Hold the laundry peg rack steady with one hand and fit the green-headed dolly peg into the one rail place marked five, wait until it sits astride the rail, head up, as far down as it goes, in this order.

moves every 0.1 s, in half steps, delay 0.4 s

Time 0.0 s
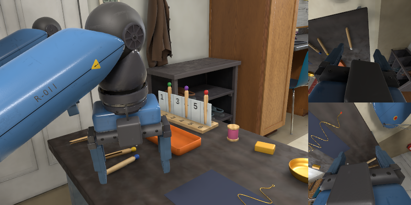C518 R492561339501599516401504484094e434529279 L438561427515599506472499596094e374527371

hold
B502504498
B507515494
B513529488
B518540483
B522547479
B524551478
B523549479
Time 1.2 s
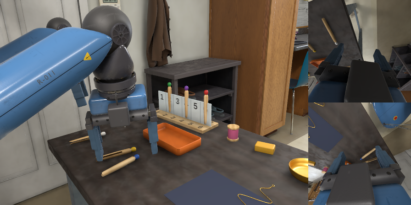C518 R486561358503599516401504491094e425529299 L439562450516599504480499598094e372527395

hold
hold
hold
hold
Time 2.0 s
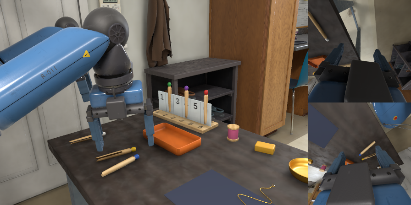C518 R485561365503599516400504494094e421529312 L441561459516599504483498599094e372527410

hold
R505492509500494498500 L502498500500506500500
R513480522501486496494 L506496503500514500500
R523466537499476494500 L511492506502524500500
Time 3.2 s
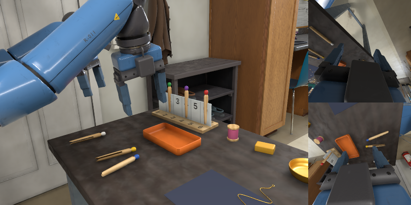C518 R497545385509598518415517450076e437527326 L448557461518598499530495595094e377526415

R532450593495438479493 L541476512510584487500
R526456594493440479500 L541478512510582485500
R521462600491440477494 L541478512510582485500
R515468601491438477500 L541480512510582483500
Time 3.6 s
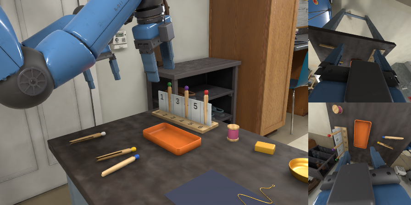C518 R507531405515597520450525417063e450519342 L457551464521597492580488558094e385522421

R511472600491440479494 L541482512513582482500
R507476600489442478500 L541482512513582480500
R505480596489444476495 L541482512513582478500
R501488585491450479500 L539484511513580476500
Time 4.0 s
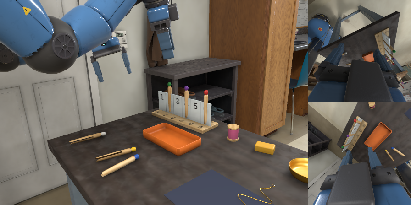C518 R512522427521595522497523403050e457508358 L466547467524596484597476499094e392518428

R498492574492458483500 L539486511515580476500
R500496559494466487500 L541488512516580474500
R500498544495474489497 L541488510516580472500
R500500528497482492500 L541488512518578470500
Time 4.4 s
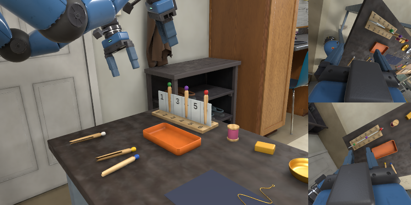C518 R514518446525594523537513408039e459496371 L474543469527594478578465447094e399512434

R500500518499490496500 L541490512518576470500
L539492511518572470500
L537492509516568470500
R498500498500500500500 L533494509516560472500
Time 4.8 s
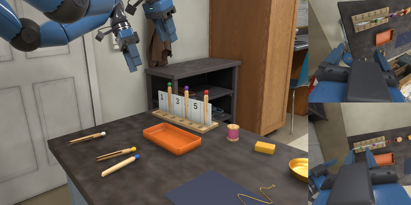C518 R514517459529592525562502421036e459487379 L483541472530591471525463410094e406505439

L527496508513552476500
R500498500 L523496507511544479500
R500498500 L519496507511538481500
L516498504510530483500
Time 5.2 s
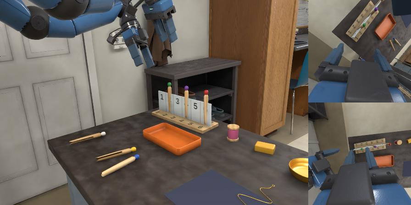C518 R514517462529592526565500424036e459486380 L492539474532588465466476409094e412497444

L512498504508522487500
L508498503503514492500
L504498501503508496500
L502500500
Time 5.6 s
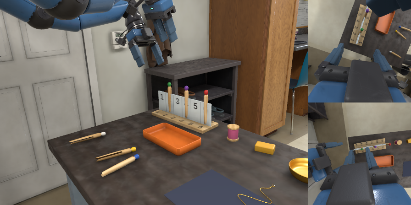C518 R514517462529592526565500424036e459485380 L498539476534586461431494428094e416490448

hold
L500498500500500500500
hold
hold
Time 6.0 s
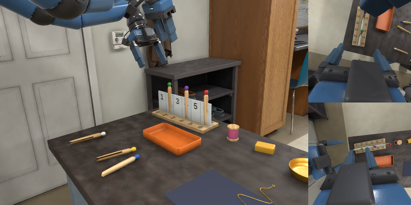C518 R514517462529592526565500424036e459486380 L499538476534585460424500435094e417487449

hold
R500502500 L500504500
R500514500e500514500 L500514500e500514500
R500528500e500532500 L500528500e500532500
R500542500e500544500 L498542500e498544500
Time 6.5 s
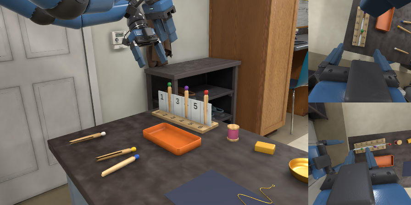C518 R514517462529592526565500424036e459486380 L500538476534585460424500435094e418487449

R500550500e498546498 L500550500e500544500
R500554500e498546498 L500552500e500540500
R500544500e498542500 L500544500e500540500
R498538498e500542500 L500540498e500540500
